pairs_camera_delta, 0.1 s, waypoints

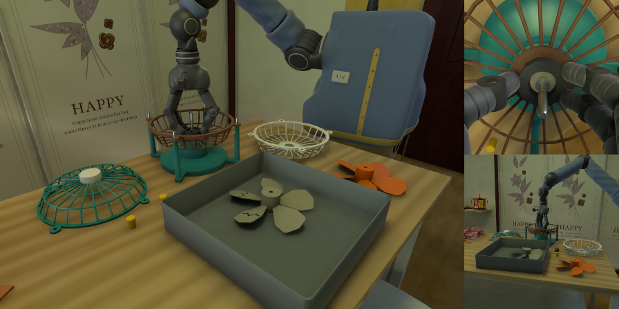R -112 -78 822, 1 90 43, -99 -6 15, 42, tips 0 -34 176, 15 30 178, -15 31 178. Base. Camera 384, -1 -90 -43

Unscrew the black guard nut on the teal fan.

position x=+0 y=-1 z=+2 rotation rx=-0.1 ry=-9.6 rz=-4.5 grip=-15 thumb thumb_x=+0 thumb_y=+26 thumb_z=-9 index index_x=+0 index_y=-19 index_z=-6 middle middle_x=+0 middle_y=-21 middle_z=-6 | base forward=+0 left=+0 turn_left=-0.1
